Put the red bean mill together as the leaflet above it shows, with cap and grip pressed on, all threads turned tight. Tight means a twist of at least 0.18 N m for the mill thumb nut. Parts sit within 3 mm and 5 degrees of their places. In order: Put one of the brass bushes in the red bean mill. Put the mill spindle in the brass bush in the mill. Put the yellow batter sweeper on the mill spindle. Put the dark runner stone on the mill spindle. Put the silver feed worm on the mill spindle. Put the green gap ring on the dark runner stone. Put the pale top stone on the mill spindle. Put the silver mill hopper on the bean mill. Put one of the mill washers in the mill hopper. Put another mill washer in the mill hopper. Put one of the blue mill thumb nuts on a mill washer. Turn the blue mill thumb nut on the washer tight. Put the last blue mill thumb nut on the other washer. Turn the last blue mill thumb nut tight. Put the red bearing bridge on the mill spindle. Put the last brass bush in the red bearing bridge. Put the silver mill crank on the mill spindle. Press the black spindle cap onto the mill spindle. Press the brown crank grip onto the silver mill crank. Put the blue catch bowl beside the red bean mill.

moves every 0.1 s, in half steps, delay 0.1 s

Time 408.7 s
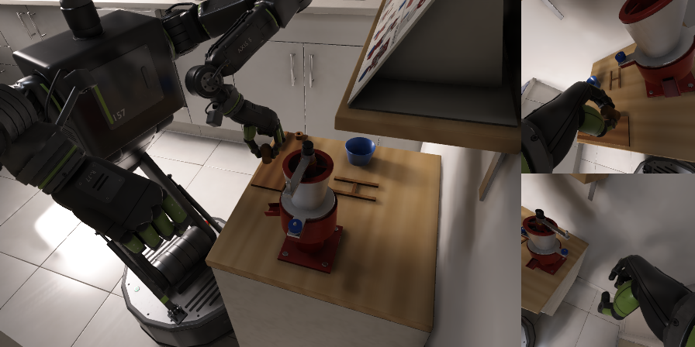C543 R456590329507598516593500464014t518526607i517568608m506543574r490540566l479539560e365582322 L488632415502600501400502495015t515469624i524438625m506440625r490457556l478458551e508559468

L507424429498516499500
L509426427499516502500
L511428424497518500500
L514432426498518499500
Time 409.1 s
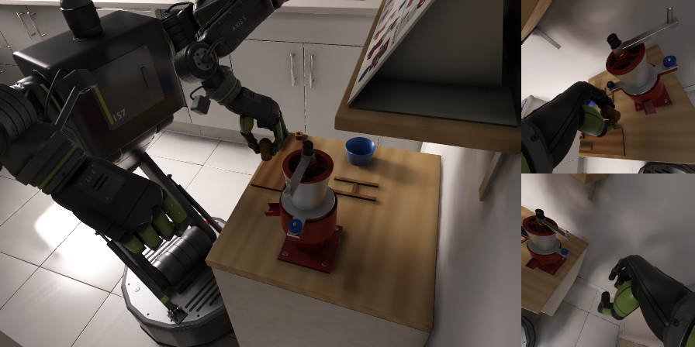C543 R456590329507598516593500464014t518526607i517568608m506543574r490540566l479539560e365582322 L489616399502600501400502507015t515469624i524438625m506440625r490457556l478458551e504552464

L515432425498516499500
L518434421498516499500
L521438421498516499500e472484460
L523440420498516499500e469486458
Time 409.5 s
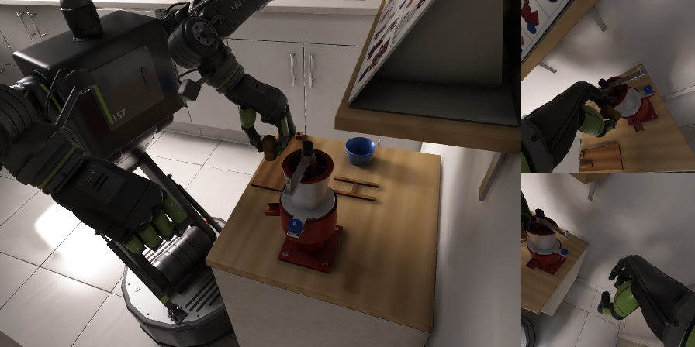C543 R456590329507598516593500464014t518526607i517568608m506543574r490540566l479539560e365582322 L493602382502600500402502519015t515469624i524438625m506440625r490457556l478458551e499548457

L525440422498516499500e470496453
L525444422498516499500e471510449
L523460435498514499500
L518480451498512499500
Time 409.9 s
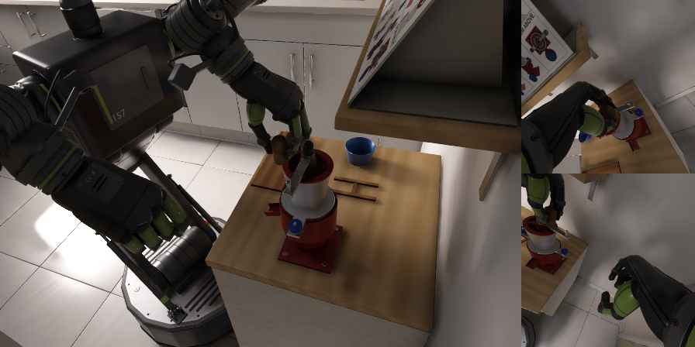C543 R456590329507598516593500464014t518526607i517568608m506543574r490540566l479539560e365582322 L498589364502600500405502531015t515469624i524438625m506440625r490457556l478458551e493547447

L513502472
L504520491498504499500
L502520501
L500508503
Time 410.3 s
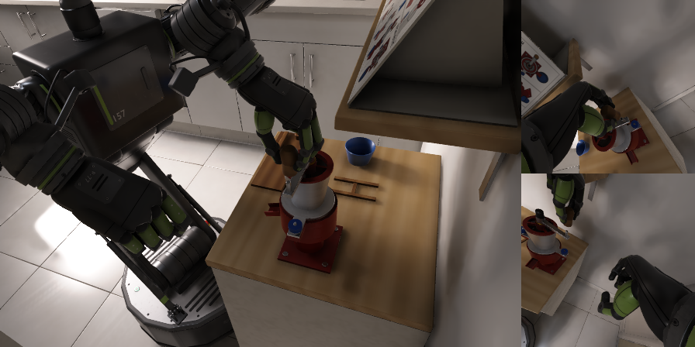C543 R456590329507598516593500464014t518526607i517568608m506543574r490540566l479539560e365582322 L500589356502600500407502536015t515469624i524438625m506440625r490457556l478458551e490550442

hold
hold
hold
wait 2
L498506503503500500500t502482494i498510496m500507497
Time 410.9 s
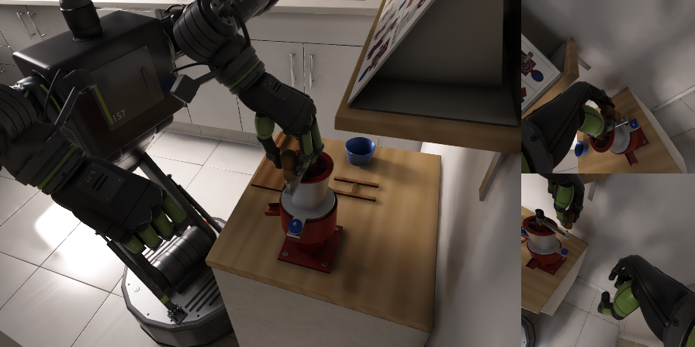C543 R456590329507598516593500464014t518526607i517568608m506543574r490540566l479539560e365582322 L500590356502600500407502537015t515469624i524438625m506440625r490457556l478458551e491550442

L495514504506500499500i498511496m500508497
L493518502t502481494
L498516503503500500500
L500516503
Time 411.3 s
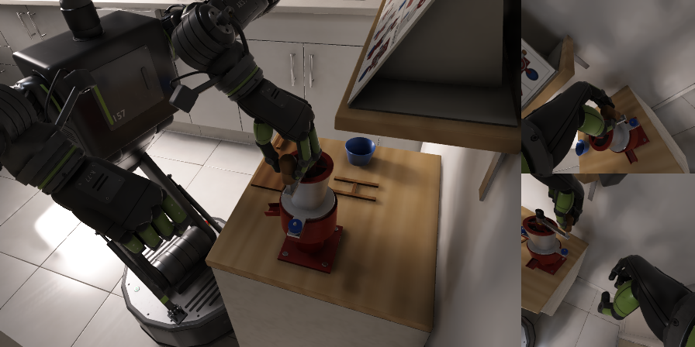C543 R456590329507598516593500464014t518526607i517568608m506543574r490540566l479539560e365582322 L499593356503600502407502537015t515469624i524438625m506440625r490457556l478458551e490551441

L500512503
L499506504
hold
hold
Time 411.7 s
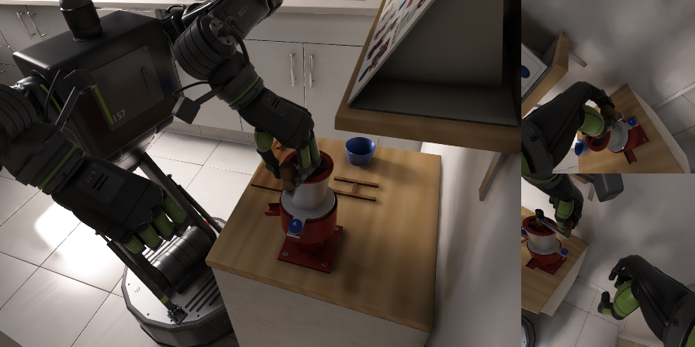C543 R456590329507598516593500464014t518526607i517568608m506543574r490540566l479539560e365582322 L500596356503600503407501537015t515468624i524438625m506440625r490457556l478458551e491553441

hold
L500502503500496500500t504472488i497516494m499512494
L503506502500492500500t505466484i497519492m499515492
L503510502499492502500t505465484i497520492m499516492
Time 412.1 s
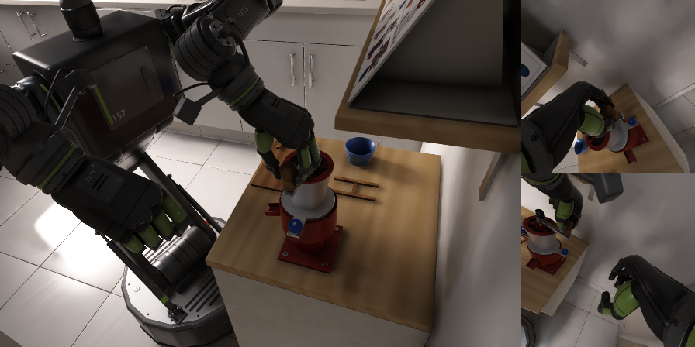C543 R456590329507598516593500464014t518526607i517568608m506543574r490540566l479539560e365582322 L500597356503600503406501535014t515468624i523438625m505440624r490457556l478458551e491553440

L503510502497494500500t504466484i497521492
L503510502501496498500
L502510504504496498500
L500512503504498498500i496523490m501512494
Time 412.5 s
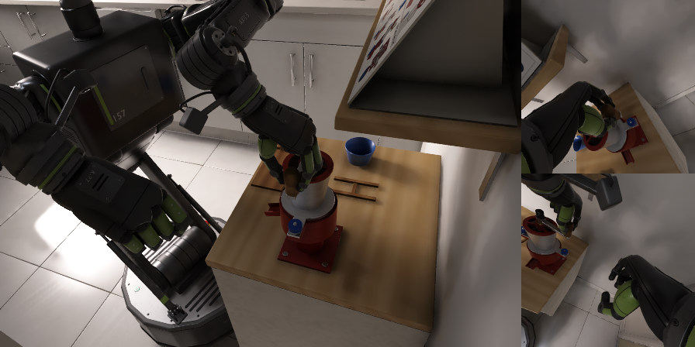C543 R456590329507598516593500464014t518526607i517568608m506543574r490540566l479539560e365582322 L501599356503600504405501531011t515466623i524437626m504443623r490457556l478458551e491554439

L500514503504500498500
L500516503506500499500
L500518503506500499500i494524490m501508496
hold
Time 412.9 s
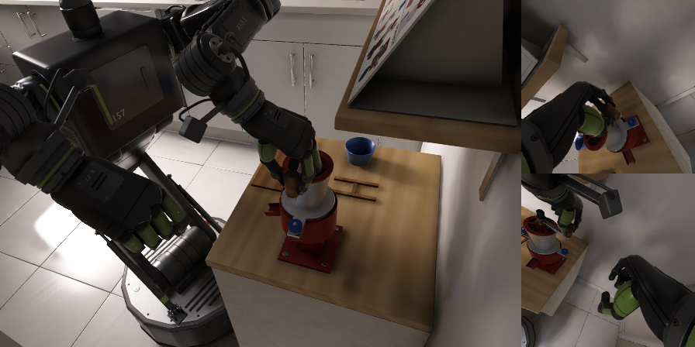C543 R456590329507598516593500464014t518526607i517568608m506543574r490540566l479539560e365582322 L501600356504600506405502530008t513465623i526437625m504446622r490457556l478458551e490555438

hold
L498512503
L498512503t507469485m501506497
hold
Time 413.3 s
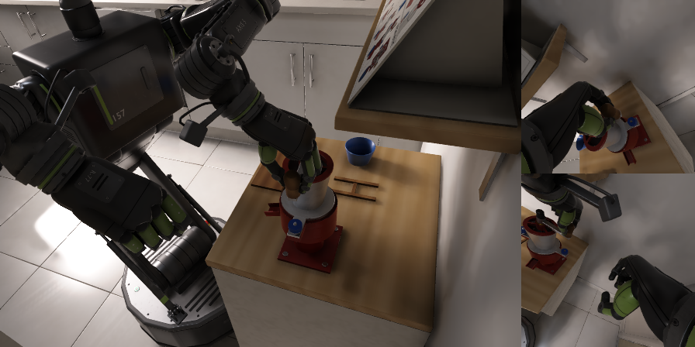C543 R456590329507598516593500464014t518526607i517568608m506543574r490540566l479539560e366582322 L501601356505600507405503530009t513465623i521436626m505446622r490457556l478458551e489555437

hold
L498508503500500503500t504476490i499520493m500504499
L498502506498500503500t501491497i500507498m500501499
L499498509496500502500t499501500i500499500m500499500
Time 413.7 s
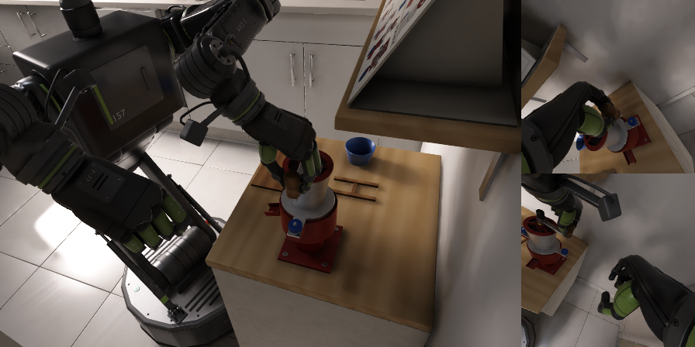C543 R456590329507598516593500464014t518526607i517568608m506543574r490540566l479539560e366582322 L501601356504600507405502530009t514465623i522435626m505446622r490457556l478458551e489555437

L500496510496500502500i499499500m500499500
L502492511496500502500
L500490510496500502500
L500490507
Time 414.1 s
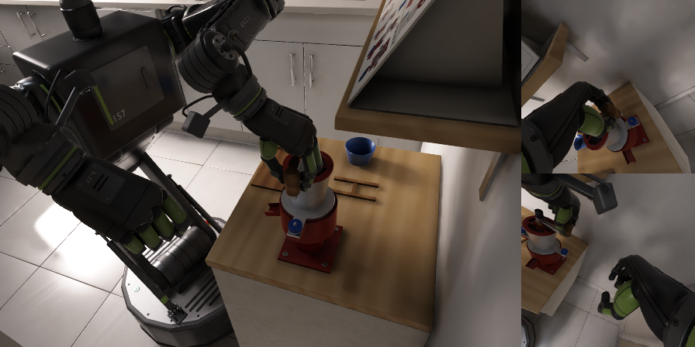C543 R456590329507598516593500464014t518526607i517568608m506543574r490540566l479539560e365582322 L501600358503600504405502530013t513467623i522433626m505445622r490457556l478458551e491555440

L499494504499500502500
Li500502499
L500498503t501507500i499495499m500491501r500501501l500500501
Lt502513500i500491499m500485502r500502504l500502504
